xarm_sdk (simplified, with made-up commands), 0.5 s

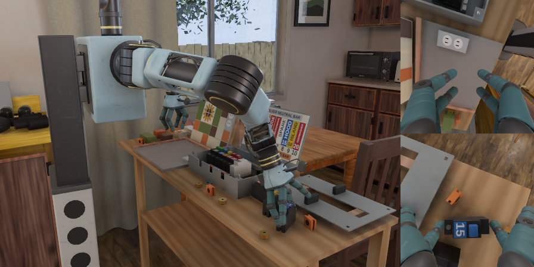R 419 -396 41, 22 -39 -89, -86 -51 1, 112, tips 19 -92 115, 19 92 115, -19 51 131, -19 -51 131. L 326 253 146, 0 0 -100, -93 -37 0, 35, tips 19 25 131, 19 -26 131, -19 -25 131, -19 25 131. Base. Camera -147 -1078 497, 39 88 -26, 91 -41 -2
right.set_servo_cartesian([419.4, -396.4, 41.0, 179.5, -27.0, -59.2])
right.set_gripper_position(850)
right.move_thumb(18.6, -91.9, 115.2)
right.move_index(18.6, 92.5, 115.0)
right.move_middle(-18.6, 51.1, 131.3)
right.move_ring(-18.6, -51.1, 131.4)
left.set_servo_cartesian([325.7, 253.2, 146.3, -180.0, 0.0, -68.2])
left.set_gripper_position(264)
left.move_thumb(18.7, 25.4, 130.9)
left.move_index(18.6, -25.5, 131.0)
left.move_middle(-18.6, -25.2, 131.0)
left.move_ring(-18.6, 25.3, 131.1)
base.move(0.0, 0.0, 0.0)

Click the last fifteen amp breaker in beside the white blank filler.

right.set_servo_cartesian([419.3, -396.2, 39.6, 179.6, -27.0, -59.2])
right.move_thumb(18.5, -91.9, 114.6)
right.move_middle(-18.6, 32.2, 132.8)
right.move_ring(-18.6, -32.2, 133.0)
left.set_servo_cartesian([325.7, 253.3, 146.4, -180.0, 0.0, -68.2])
left.set_gripper_position(266)
left.move_thumb(18.7, 25.7, 131.0)
left.move_index(18.6, -25.6, 131.4)
left.move_middle(-18.6, -25.7, 131.6)
left.move_ring(-18.6, 25.7, 131.5)
